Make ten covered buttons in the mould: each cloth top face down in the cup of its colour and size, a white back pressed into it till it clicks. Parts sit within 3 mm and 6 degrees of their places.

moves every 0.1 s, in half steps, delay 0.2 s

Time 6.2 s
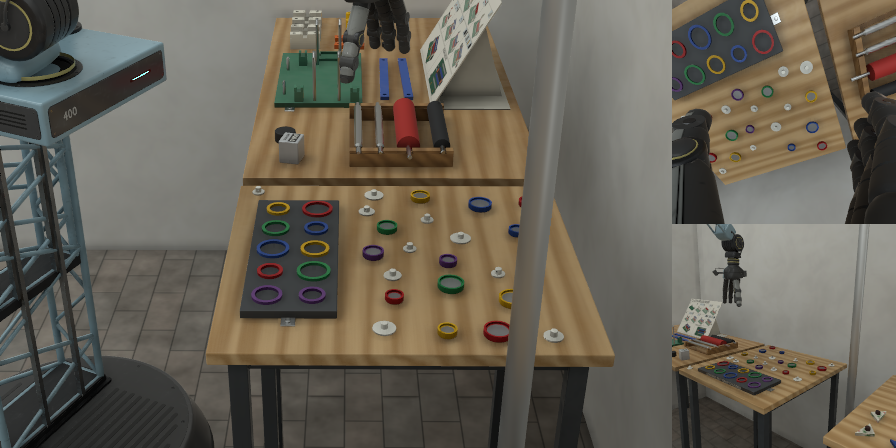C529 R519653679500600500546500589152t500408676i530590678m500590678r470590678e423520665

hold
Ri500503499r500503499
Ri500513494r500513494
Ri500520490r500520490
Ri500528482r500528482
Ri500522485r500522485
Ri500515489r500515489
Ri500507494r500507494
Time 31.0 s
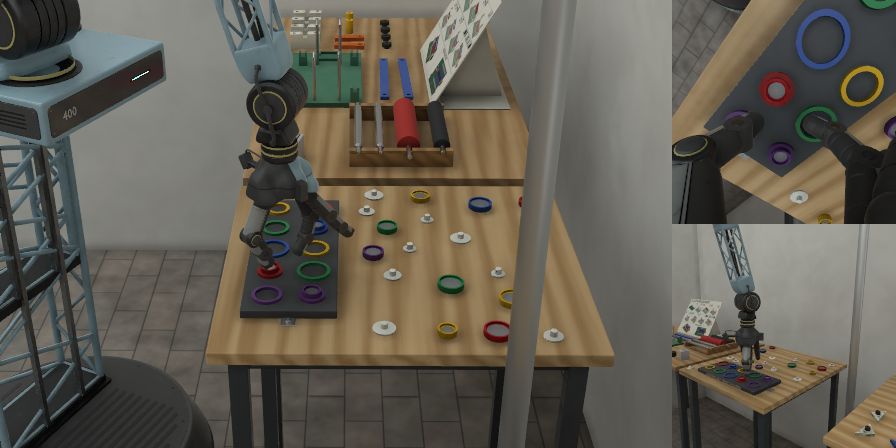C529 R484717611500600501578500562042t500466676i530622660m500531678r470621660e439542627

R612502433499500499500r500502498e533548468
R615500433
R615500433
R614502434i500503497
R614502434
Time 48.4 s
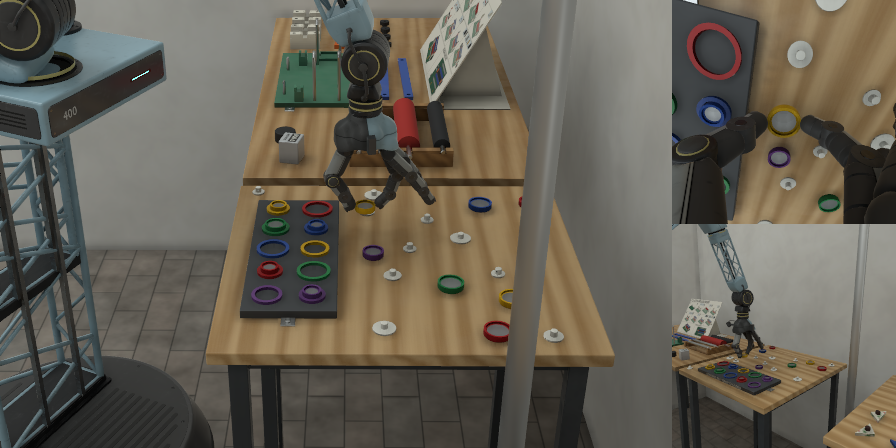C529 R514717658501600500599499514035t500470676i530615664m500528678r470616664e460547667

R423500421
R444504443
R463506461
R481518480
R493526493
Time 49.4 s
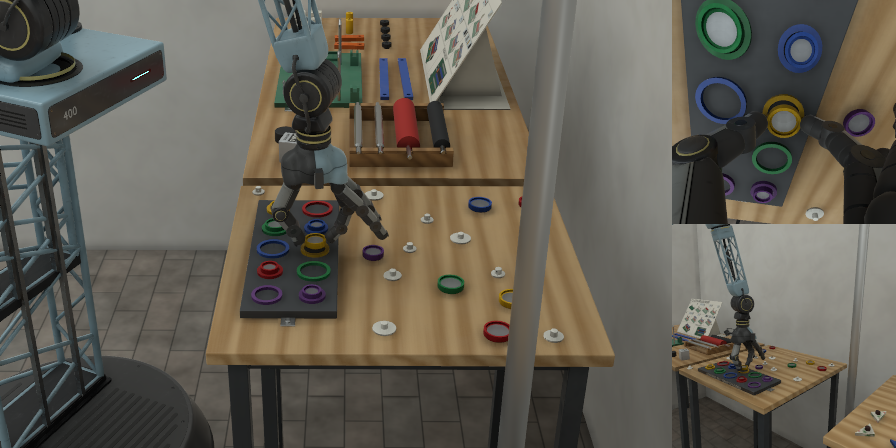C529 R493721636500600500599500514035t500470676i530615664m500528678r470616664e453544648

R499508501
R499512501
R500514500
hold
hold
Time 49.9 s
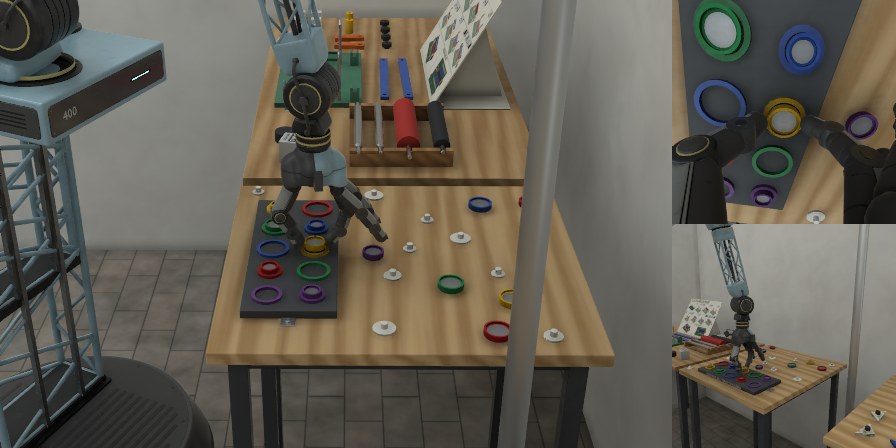C529 R493723636500600500599500514035t500470676i530615664m500528678r470616664e454545648

hold
hold
Rt500501500m500498500
R500498500m500499500
Rt500499500m500501500
hold
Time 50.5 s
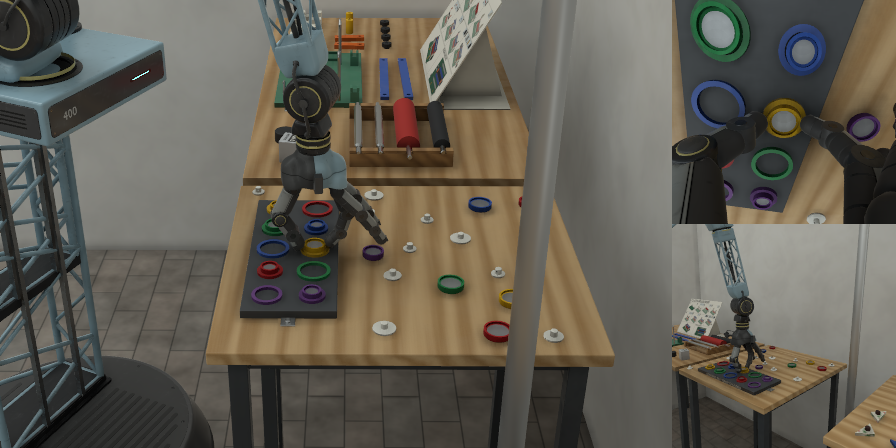C529 R493724636500600500599500514036t500470676i530615664m500528678r470616664e455546648

Rt500499500m500501500
R500496500t500498500m500501500
R500482500t500496500m500503500
R503468500t500495500i500503498m500505500r500503498
R514468500500494500500i500506495r500506496
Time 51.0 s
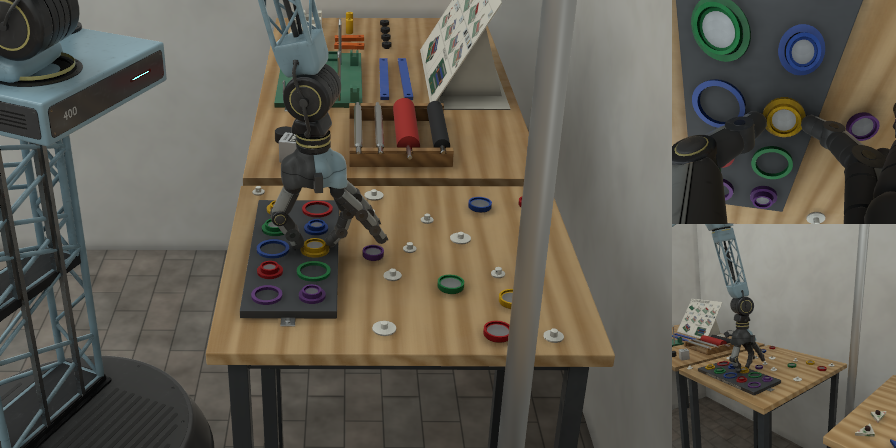C529 R493723636500600500599500514038t500468676i530615664m500530678r470616664e454546648

R533478500500486500500t500497500i500507494r500506495
R561488500500478500500i500506495r500505496
R581496501500470500500i500504497m500501500r500504496
R590504503500466500500i500503498e533532500
R588510503500468500500
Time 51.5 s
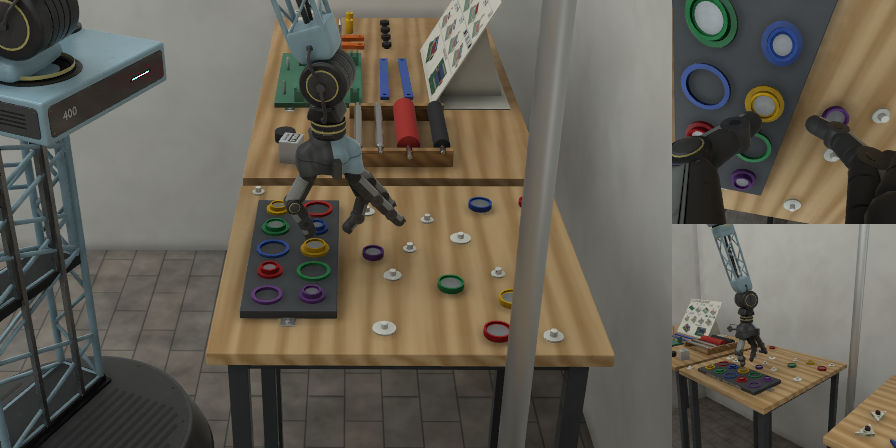C529 R502717636500600500597500526048t500463676i530623658m500534678r470622660e452543649

R569524501500474500500
R545536499500482500500
R521542499
R507534502500498497500
R499520501
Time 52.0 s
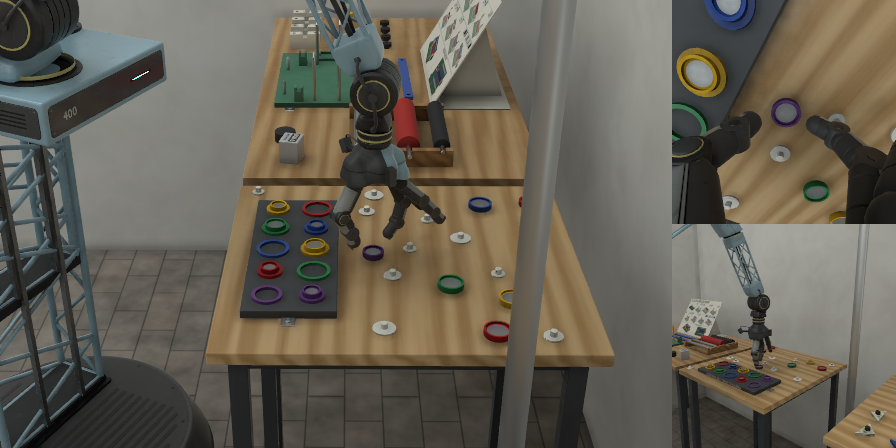C529 R520724636499600500588501547049t500463676i530625657m500535678r470625657e462555647

hold
hold
hold
R500506500t500502500m500498500
R500510500t500505500m500495500
hold
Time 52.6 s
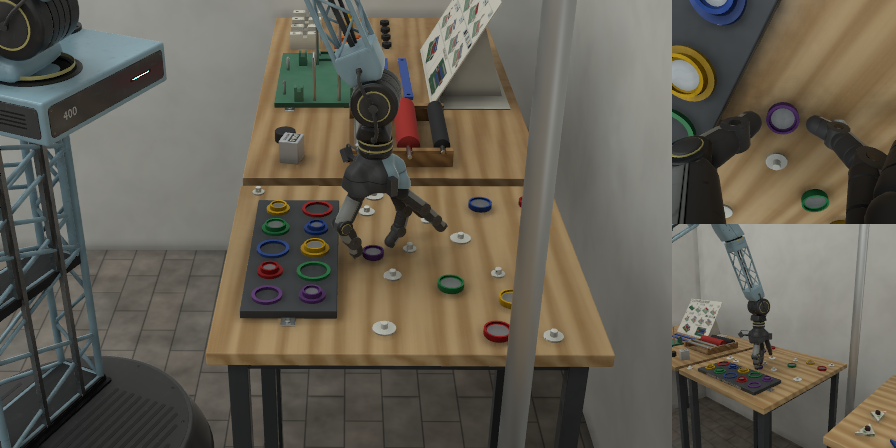C529 R520726637500600500588500547049t500463676i530625657m500535678r470625657e463556647

R500502500t500505500m500495500
R500500500t500505500m500495500
Rt500505500m500495500
Rt500505500m500495500
R500496500t500502499i500499501m500497499r500498502
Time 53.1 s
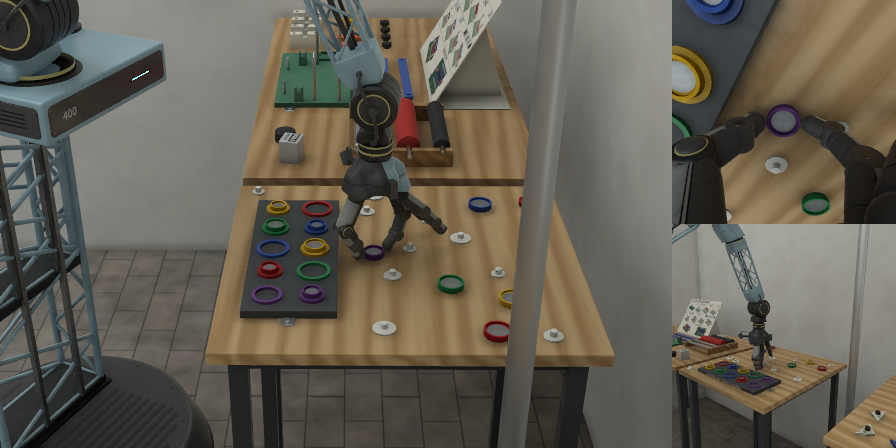C529 R520728637500600500588500547037t500469676i530625657m500529678r470625657e464558646

R500482500t500501499i500497502r500495504
R497466497i500496503r500494505
R485452490i500497503r500494505
R468452475i500495504r500496504
R446466455
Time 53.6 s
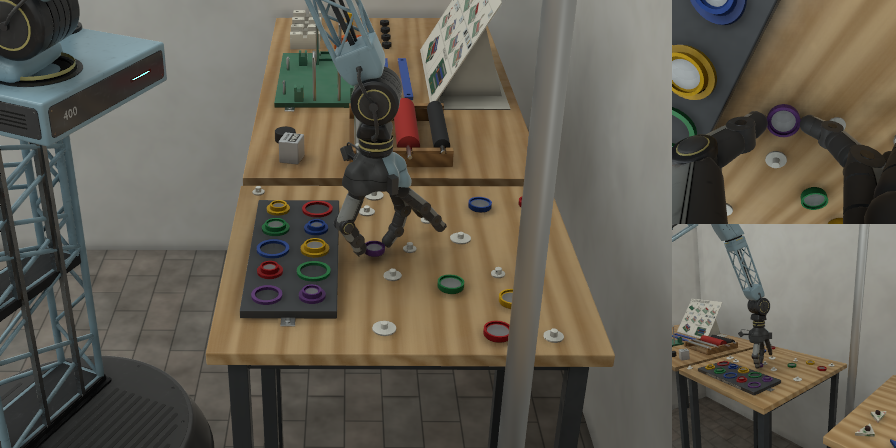C529 R520724636500600500588500547035t500469676i530622660m500528678r470621660e462555647

R424482437
R406494424i500498502r500501499
R396498416
R392500412
R394500413i500501499
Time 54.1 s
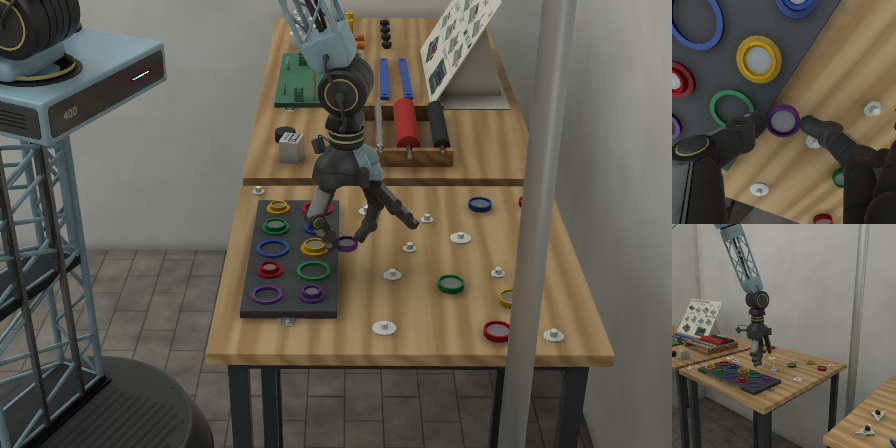C529 R505717624500600500588500547035t500469676i530617663m500528678r470617663e451546639

R403500421i500503498
R416500431
R438502449
R459508468
R481518485
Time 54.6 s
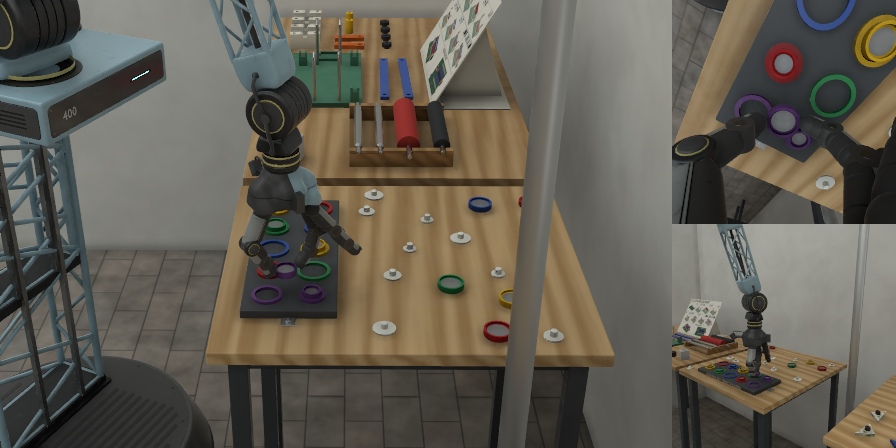C529 R477717602500600500588499547035t500469676i530618663m500528678r470616664e435542621

R493526496
R500520500
hold
hold
hold
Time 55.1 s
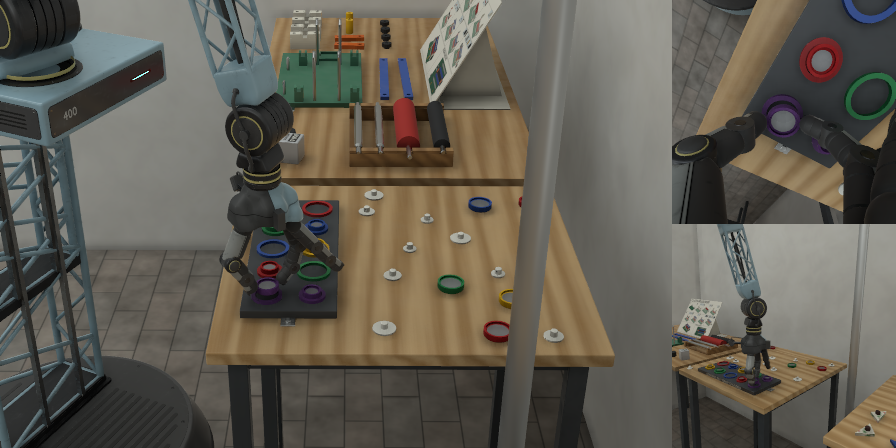C529 R473721599500600500588500547035t500469676i530617663m500528678r470616665e436544619

R499502499
R497506500
R497512500
R499514499
R500510500
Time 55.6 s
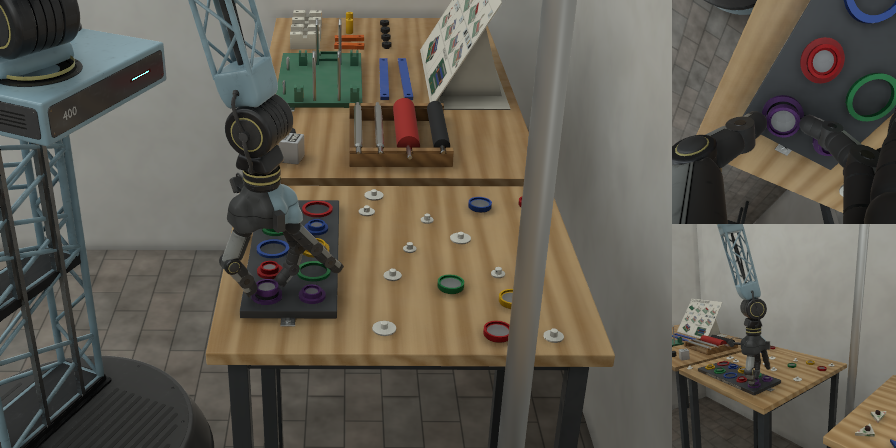C529 R473722599500600500588500547035t500469676i530617663m500528678r470616665e436545619

hold
R500500500
hold
Rm500499500r500503498
R500498500t500501500i500501500r500501499
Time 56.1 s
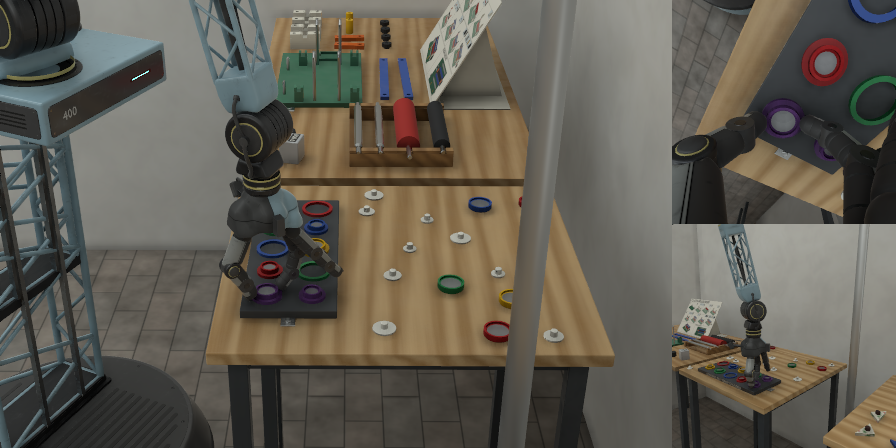C529 R473724599500600500588500547035t500469676i530617663m500528678r470616665e437546618

Rt500499500m500501500r500499500
R500498500r500499501
Rt500498500i500500501m500501500r500498502
Ri500501500m500501500r500497502
R500496500t500496500m500503500r500499500
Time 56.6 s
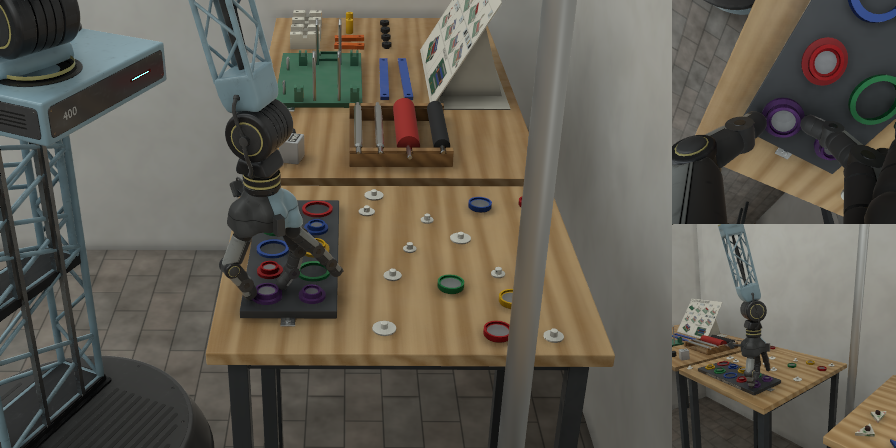C529 R473724599500600500588500547037t500468676i530617663m500529678r470616664e437546618

R500482500t500493500i500503498m500507500r500505496
R503468500t500492500i500505496m500509500r500509493
R516466502i500505495r500508493
R534476507i500504496r500505495
R563490509
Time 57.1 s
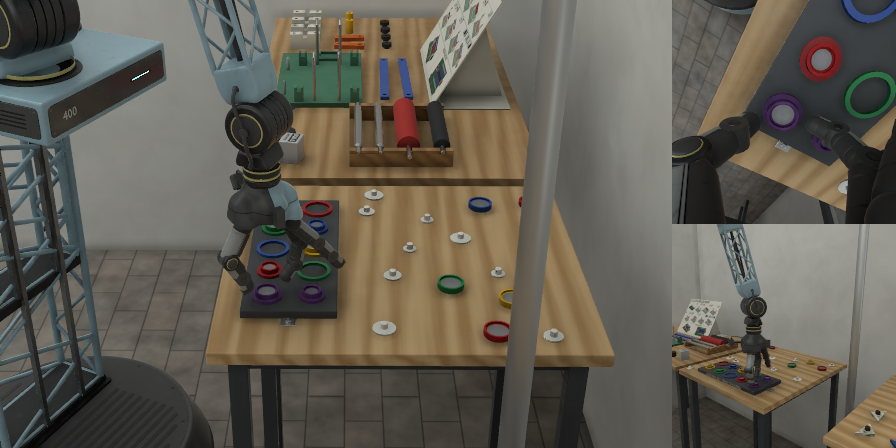C529 R474718599500600500588500547053t500461676i530621660m500537678r470621660e435543620

R587498511r500503498
R607500514i500501499
R618500515
R623500516
R624500518
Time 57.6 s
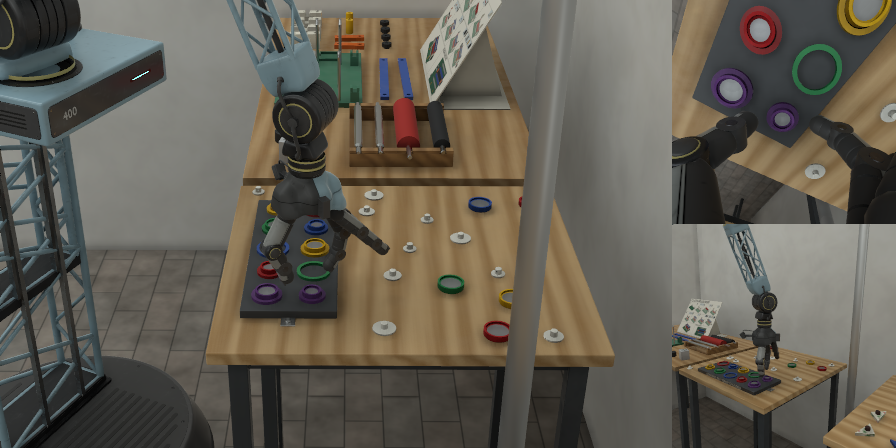C529 R497717602500600500588500547056t500459676i530624657m500539678r470625657e444547624

R624500518
R624500518e559546527
R623500516e557550526
R623500516
R611504513
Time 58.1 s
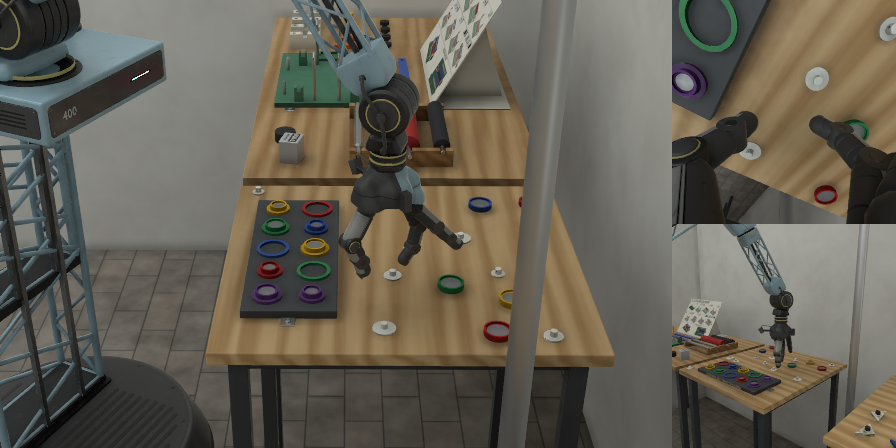C529 R526717606499600501588500547056t500459676i530624657m500539678r470625657e456557628

R596510511
R569524509
R545536507
R521540502
R508534500
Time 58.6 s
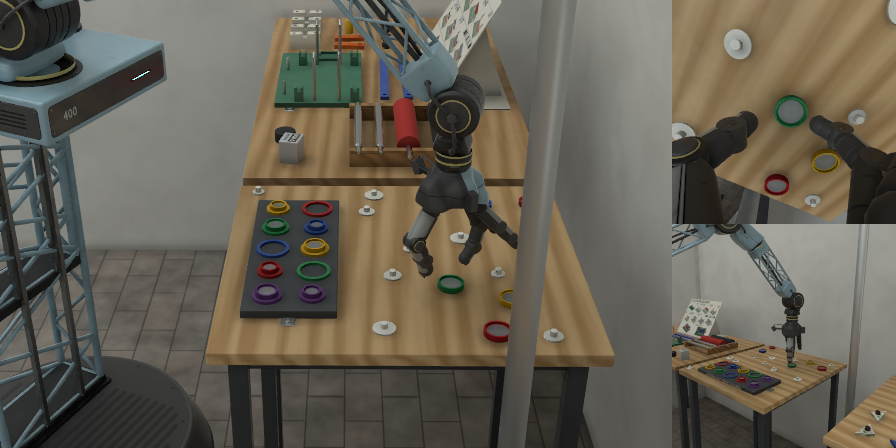C529 R550720609499600500588501547056t500459676i530624657m500539678r470625657e468571632

R500520500
hold
hold
hold
R499506501t500502500m500498500
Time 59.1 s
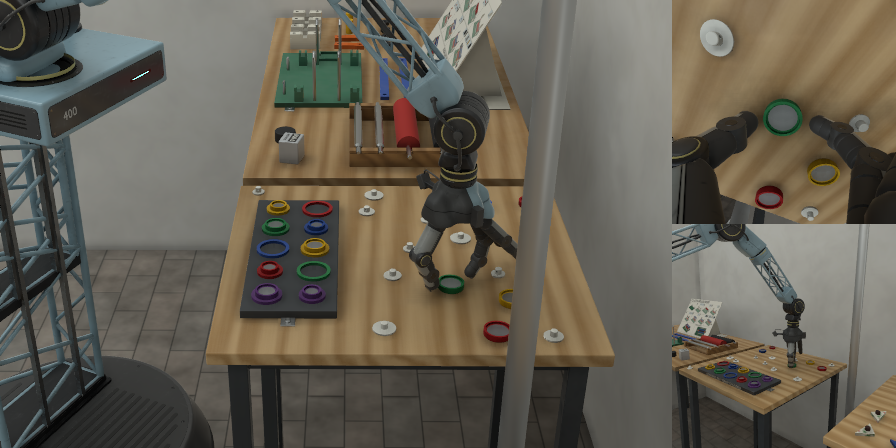C529 R552726609500600500588500547056t500459676i530624657m500539678r470625657e471577632

R499510501t500505500m500495500
R499510501
Rt500505500m500495500
Rt500505500m500495500
Rt500505500m500495500
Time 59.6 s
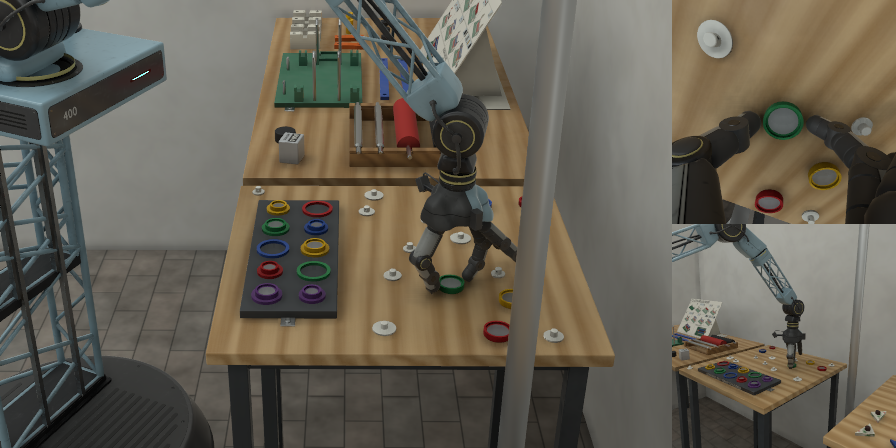C529 R552728610500600500588500547047t500463676i530624657m500534678r470625657e472578632

Rt500505500m500495500
R500496500t500501499m500497499
R500482500i500497503m500497499r500498502
R497466500i500495504r500496503
R482452501t500502500i500494505r500496503
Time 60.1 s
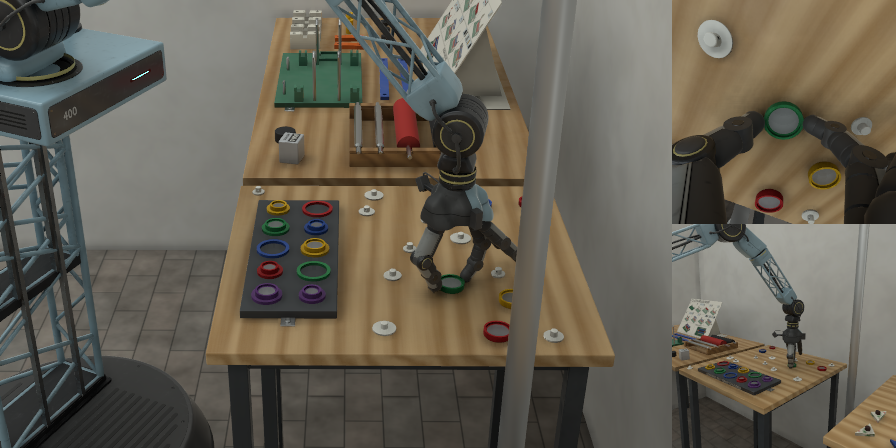C529 R552727610500600500588500547042t500466676i530624657m500531678r470625657e472578632

R460450504i500494505r500497502
R432464509r500495504
R405482513
R379496515
R367498516
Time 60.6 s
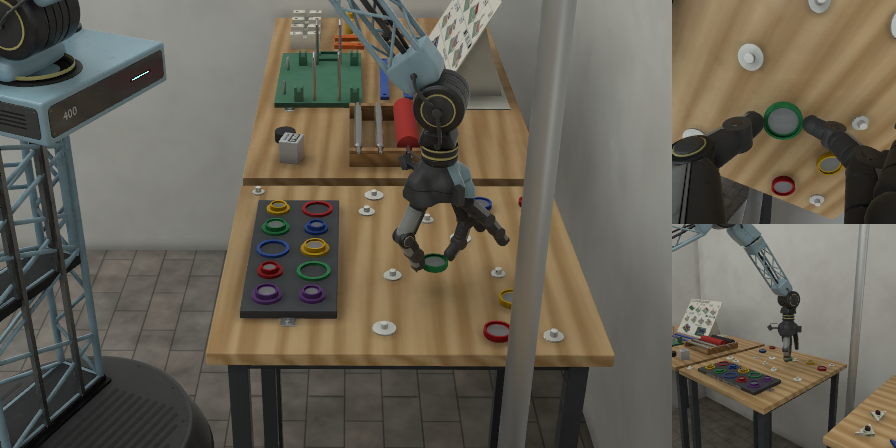C529 R539717611501600500588500547042t500466676i530617664m500531678r470617663e463563633

R362500517
R365500517
R376500518
R393498515
R422502510
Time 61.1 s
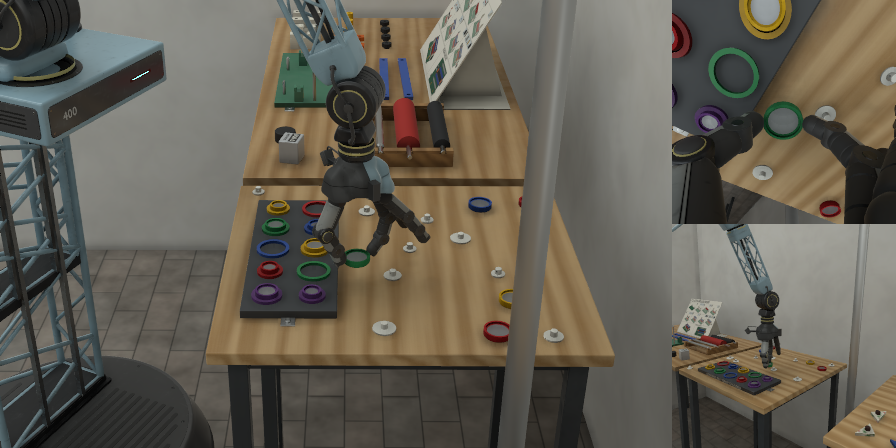C529 R508717615501600500588499547042t500466676i530616664m500531678r470616664e452550633

R449506507
R474518502
R492524500
R500520500
hold
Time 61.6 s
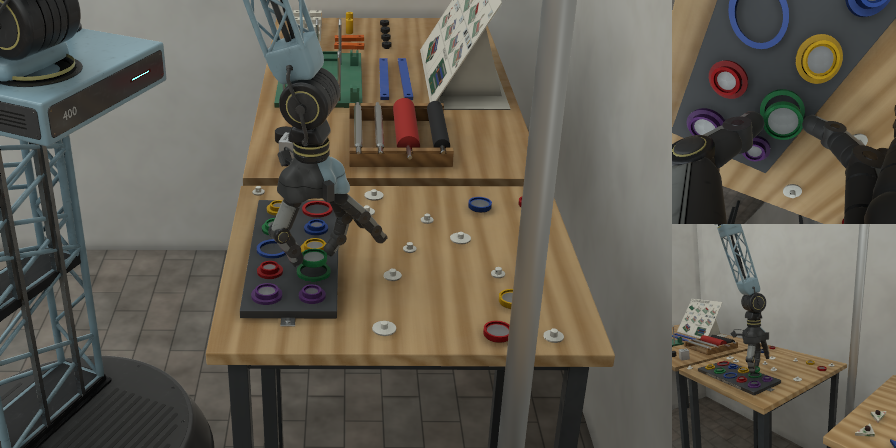C529 R492719617500600500588500547042t500466676i530616664m500531678r470616664e446544633

R500500500
hold
hold
R500502500
R499506499
R499512499
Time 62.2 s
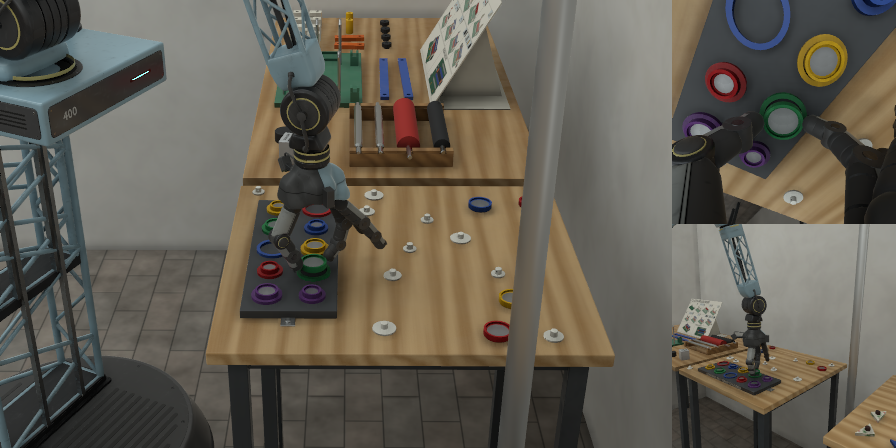C529 R493721617500600500588500547042t500466676i530616664m500531678r470616664e448546632

R500514500
R500510500
hold
hold
hold
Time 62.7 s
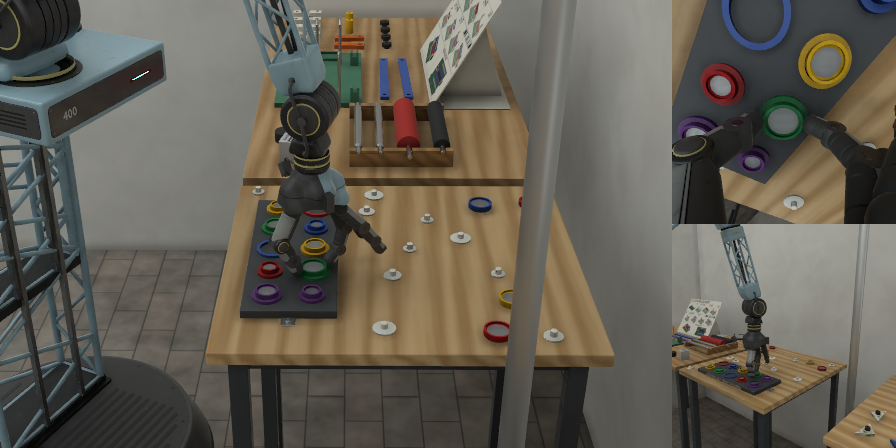C529 R493724617500600500588500547042t500466676i530616664m500531678r470616664e449548632

R500498500i500499500
Rt500501500i500499500m500499500
Rt500499500i500501500m500501500
hold
Rt500498500m500501500
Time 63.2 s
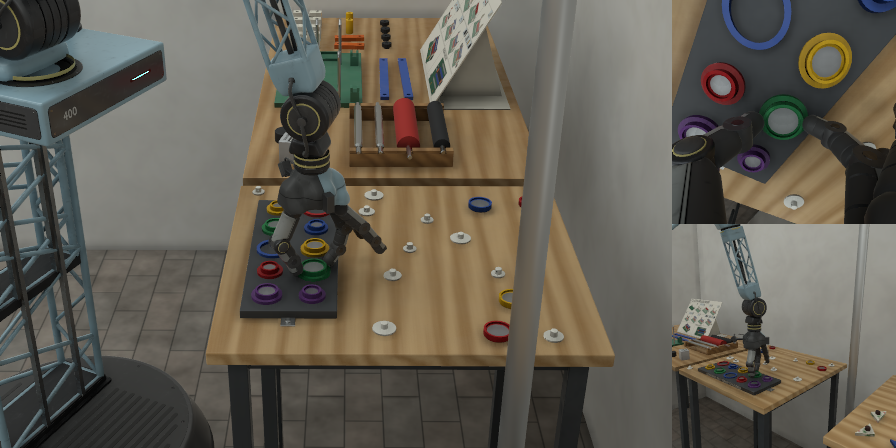C529 R493724617500600500588500547042t500466676i530615664m500531678r470616664e449548632

R500496500m500501500
R500482500t500496500i500502498m500503500
R501468499t500495500i500505496m500506500r500504497
R514466492r500506495
R533476480r500507494
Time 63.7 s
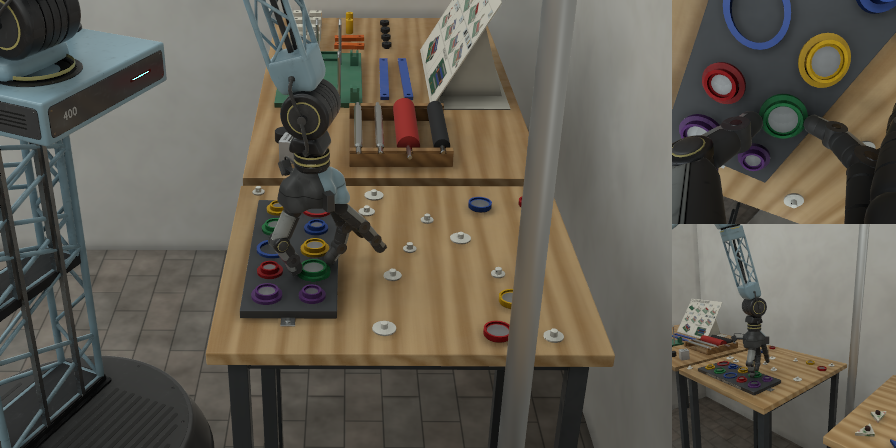C529 R493722617500600500588500547046t500464676i530616665m500533678r470616664e448547632

R560490465i500505496r500505495
R581498454i500504496r500504497
R599500442
R609500435i500504496
R617500431i500503497
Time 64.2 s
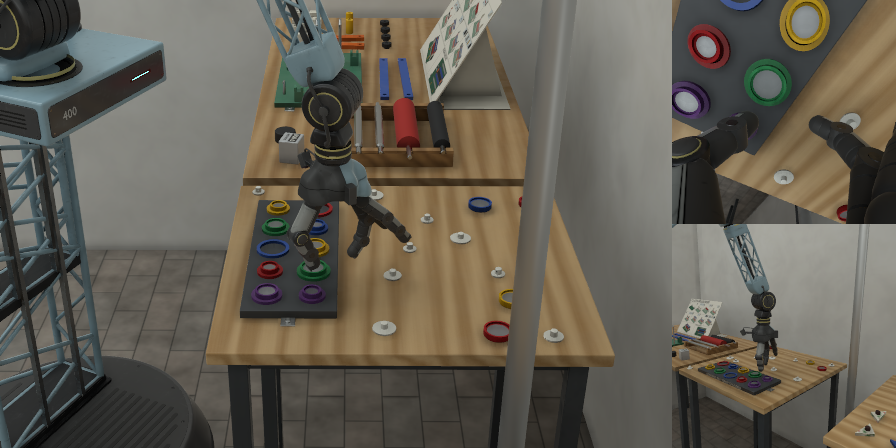C529 R506717609500600500588500547055t500460676i530621660m500538678r470625657e450551628

R617500431499500499500
R617500431
R615500433i500503497
R614500434
R611502434i500503497
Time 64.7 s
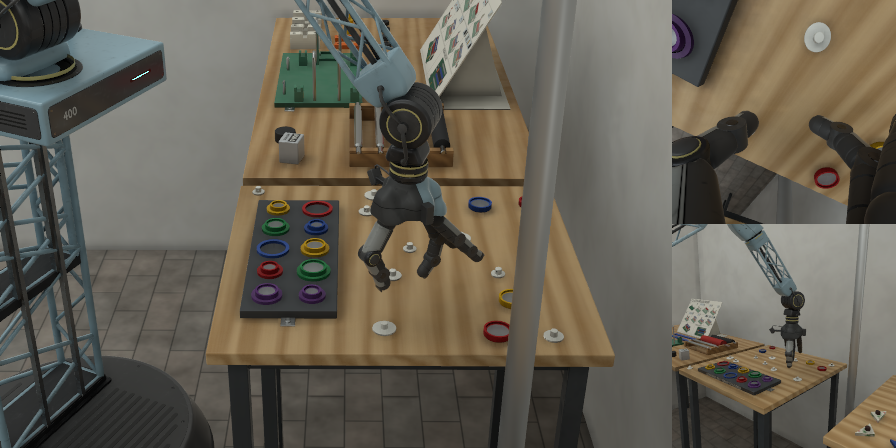C529 R536717592499600500588501547055t500460676i530619662m500538678r470624658e461569621

R602504439i500506494
R591508445
R569522460
R546536473
R523542487
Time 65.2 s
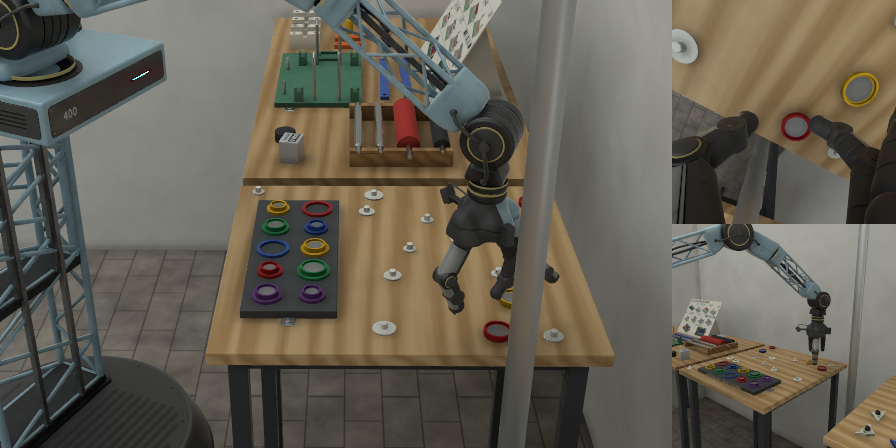C529 R562718577499600501588500548055t500460676i530619662m500538678r470624658e471593616

R509536495
R500522500
hold
hold
hold
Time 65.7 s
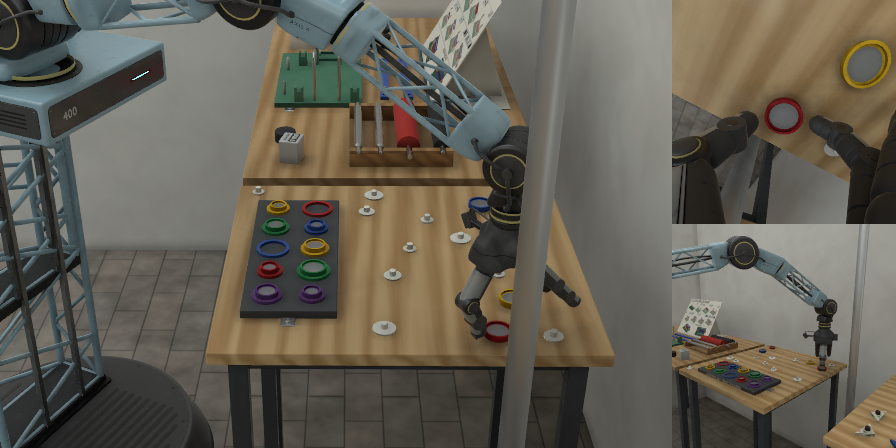C529 R566726574500600500588500548055t500460676i530619662m500538678r470624658e473602615

R500506503t500504500m500496500
R500512503500502500500t500505500m500495500
R500510503t500505500m500495500
Rt500505500m500494500
R500500500t500505500m500494500
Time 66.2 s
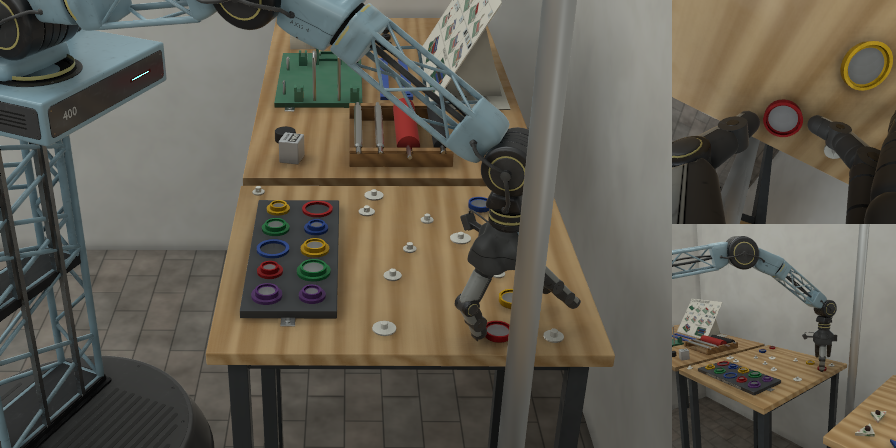C529 R566727574500600500588500547051t500462676i530619662m500536678r470624658e473602616

R500498500t500505500m500494500
R500484500t500501500m500498500
R497466503t500502499i500504496m500497499r500499501
R488450517i500503498r500497502
R475450535t500504499i500502498m500495498r500497503
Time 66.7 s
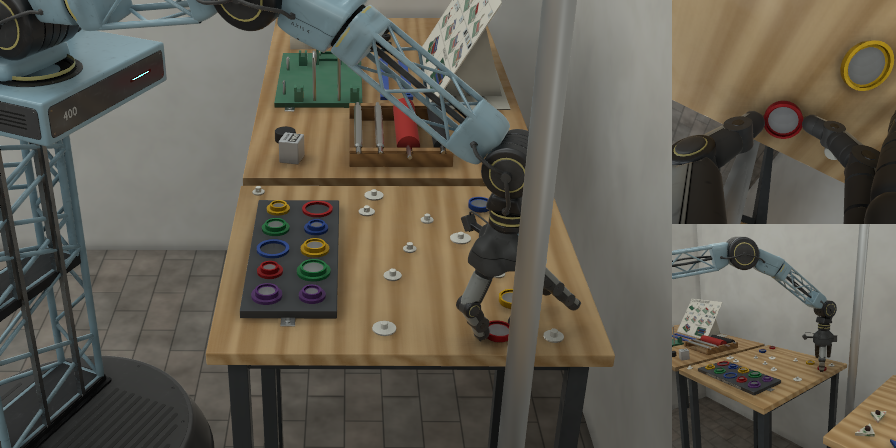C529 R566726574500600500588500547041t500466676i530619662m500531679r470624658e473600616

R459464561i500502499m500495499r500497502
R441482583r500495504e480406540
R426494603i500497502r500496503
R417496614i500498501r500496503
R414498619
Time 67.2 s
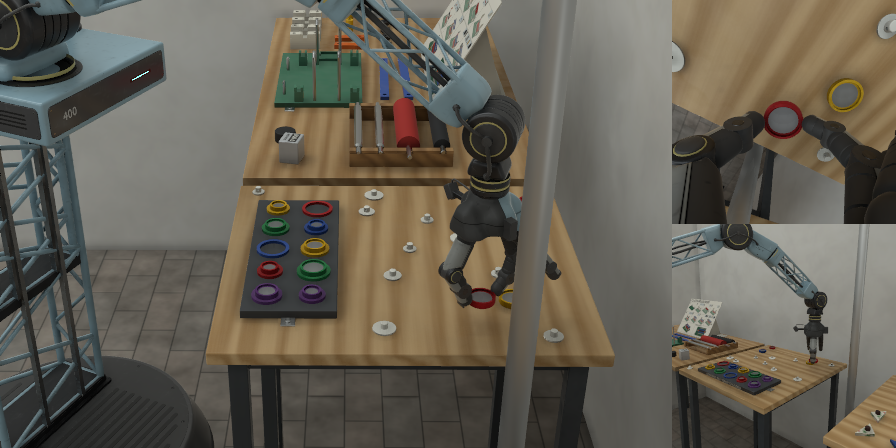C529 R556717588500600500588500547040t500467676i530620661m500530678r470619662e468578624

R414500619
R414500619501498501500
R414500619
R413500618
R414500619
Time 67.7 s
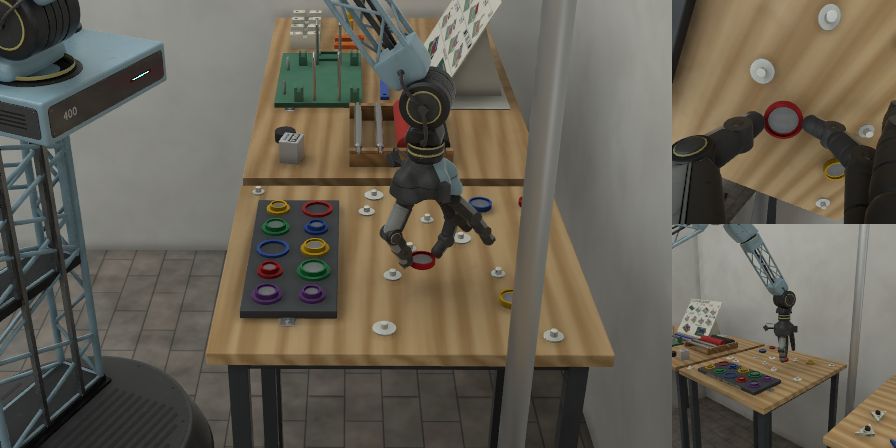C529 R537717616501600499588499547040t500467676i530614666m500530678r470616664e463561636

R414500619
R414500619
R416500618
R417498616
R423498605
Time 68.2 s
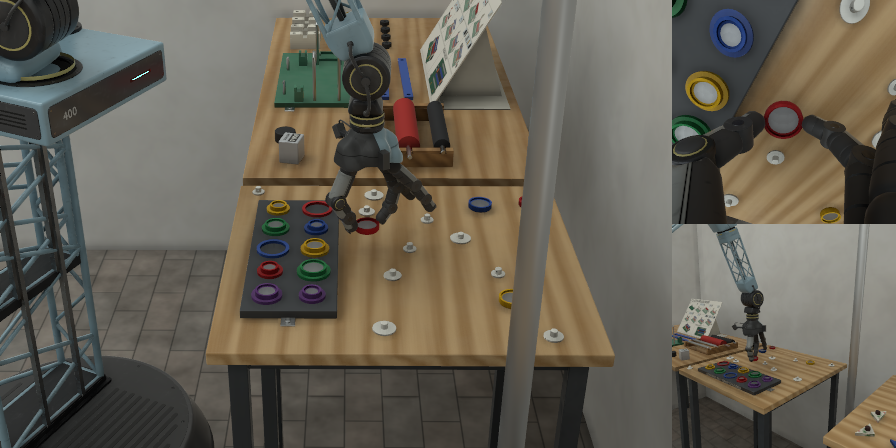C529 R515717646501600499588499547040t500467676i530614666m500530678r470616664e457547653

R432500591
R451504568
R468508544
R484516521
R496524507
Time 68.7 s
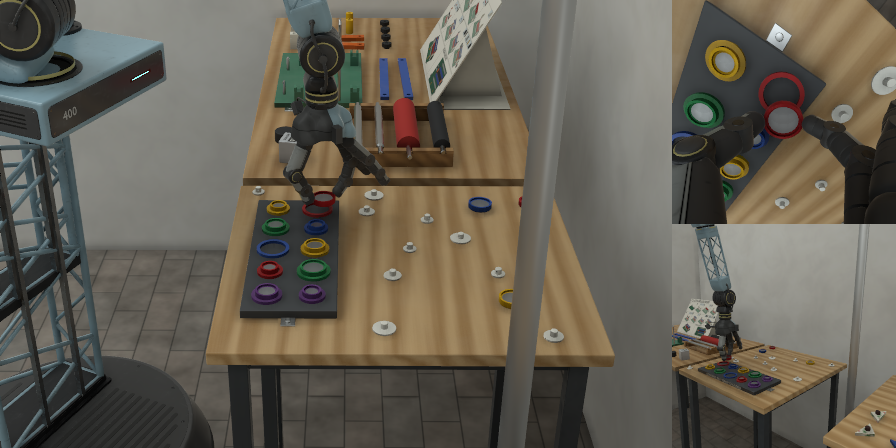C529 R497717671501600499588499547040t500467676i530614666m500530678r470616664e453541670

R500520500
hold
hold
hold
R501502499
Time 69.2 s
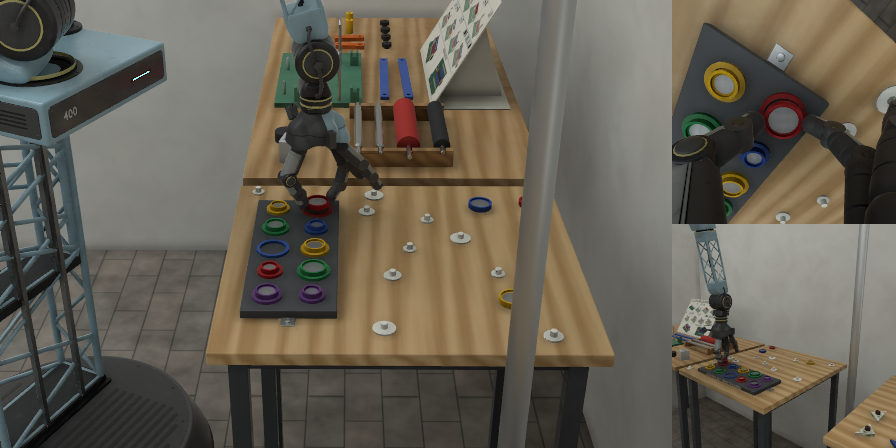C529 R495722674500600500588500547040t500467676i530614666m500530678r470616664e456543672

R501504499
R500510497
R499514499
R500510500
hold
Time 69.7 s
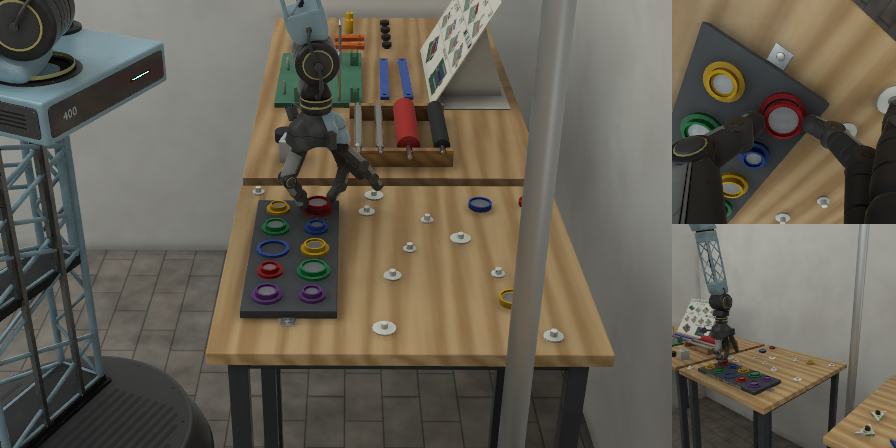C529 R495722674500600500588500547040t500467676i530614666m500530678r470616664e457544672

hold
hold
Rt500502500i500505496m500497499
Rt500501500i500502499m500499500
Rt500499500i500501500m500501500
hold
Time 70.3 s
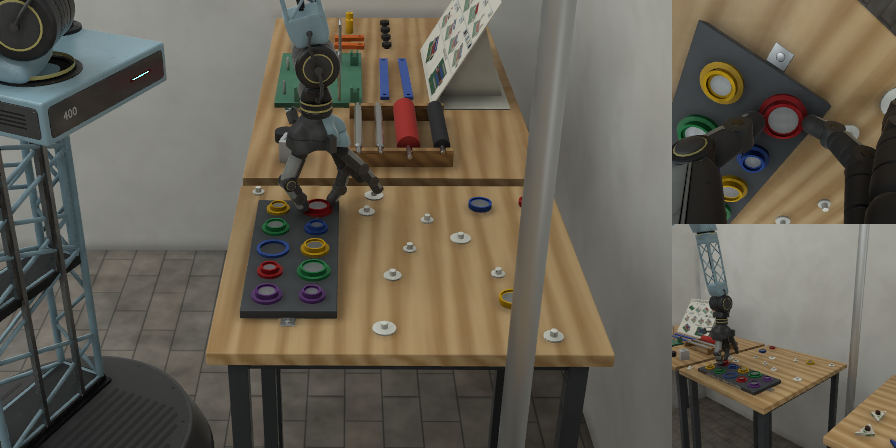C529 R495724674500600500588500547041t500467676i530614666m500530678r470616664e458545672

Rt500499500m500501500
R500496500t500499500m500501500
R500482500t500497500m500503500
R503468500t500493500i500504497m500507500r500503498
R516466502t500494500i500508494r500506496
R535476502i500506495r500507495
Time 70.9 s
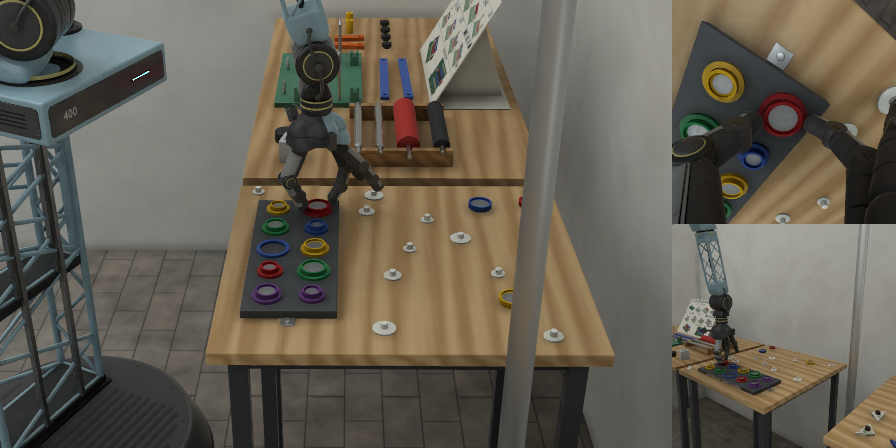C529 R495721674500600500588500547046t500464676i530613667m500533679r470616664e457544672

R563490506i500506495r500505496
R587496508i500505496r500503497
R609500510
R620500511i500505496r500502498
R626500511r500504496
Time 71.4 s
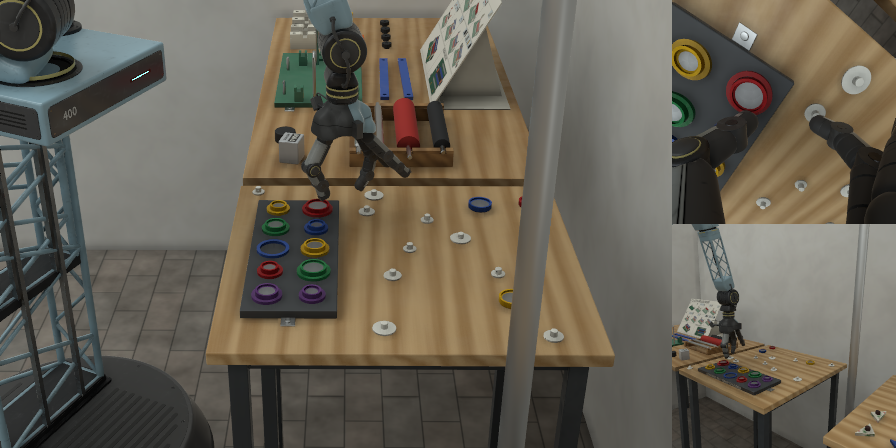C529 R509717675500600500588500547056t500459676i530621661m500539679r470622659e457544672

R627500512
R626500511i500502498e545556513
R626500511
R626500511r500503497
R624500512i500503497
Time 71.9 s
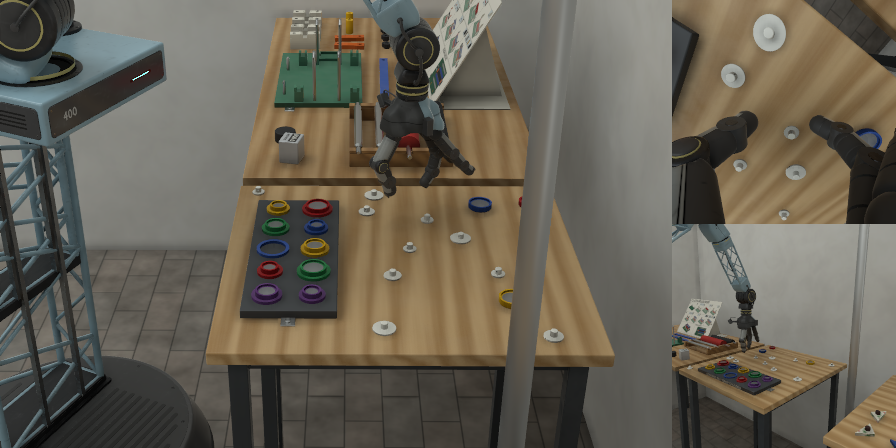C529 R542717678499600500588501547056t500459676i530623659m500539679r470622660e468557673

R614504510
R599508509
R572522506r500503497
R547536503
R521542502
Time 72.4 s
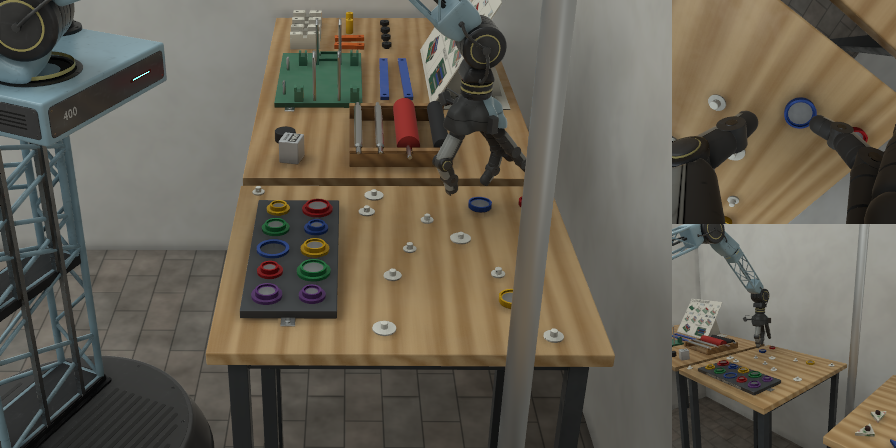C529 R572719681499600500588501547056t500459676i530622659m500539679r470621661e481578675

R508536500r500503497
R500520500
Rr500503497
Rr500503497
Rr500503497
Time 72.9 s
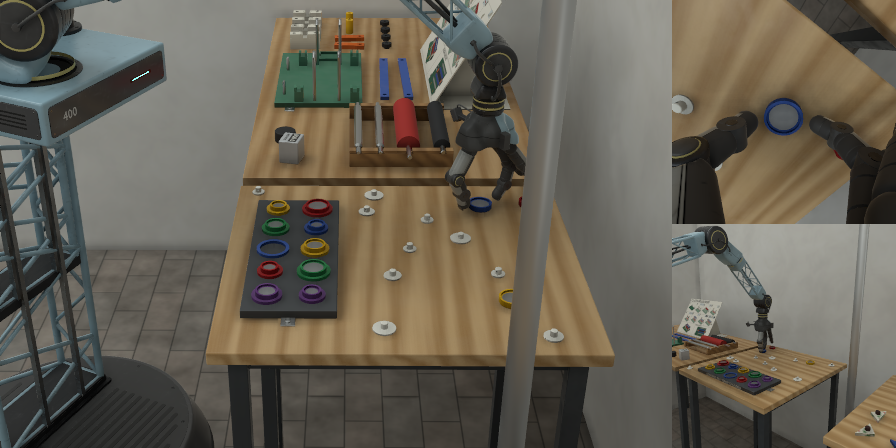C529 R575726682500600500588500547056t500459676i530622659m500539679r470619662e484585675

Rt500502500i500503498m500497500r500507494
R500506500t500506500m500494500
R501510501r500507494
Rt500506500m500494500
Rt500506500m500494500
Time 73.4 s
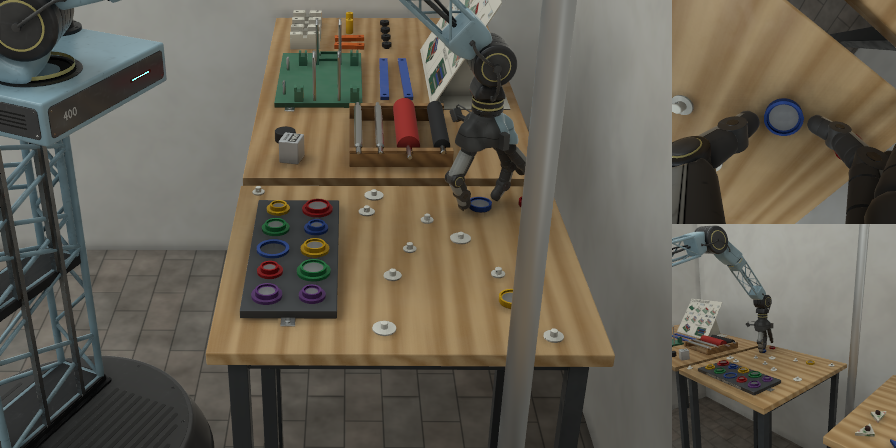C529 R575727682500600500588500547050t500462676i530624658m500535679r470623659e484585675

R499498501t500506500m500494500
Rt500501499m500497499
R500500500t500502499i500497503m500496498r500498502
R500496500i500494505r500497503
R500482500i500493506r500496503
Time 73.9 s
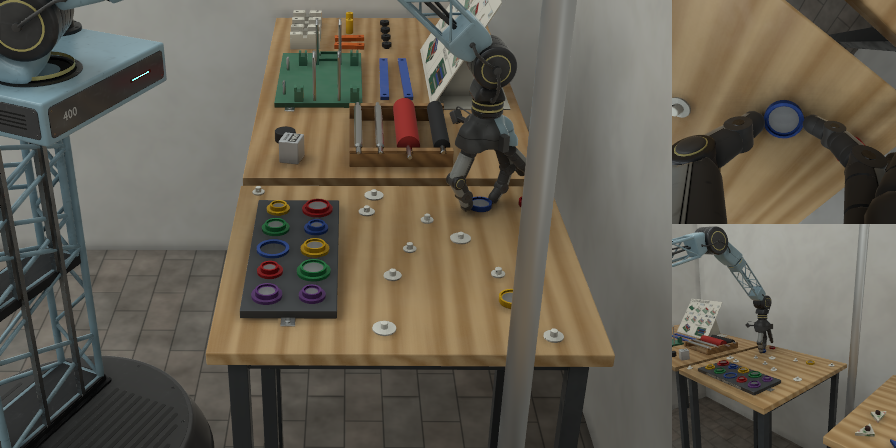C529 R575728682500600500588500547042t500466676i530624657m500531679r470624657e485586676

R496466498500502500500r500497503
R483452491i500496503r500498502
R465452483500504500500r500496503
R441464473500506500500r500498501
R416484464501508501500
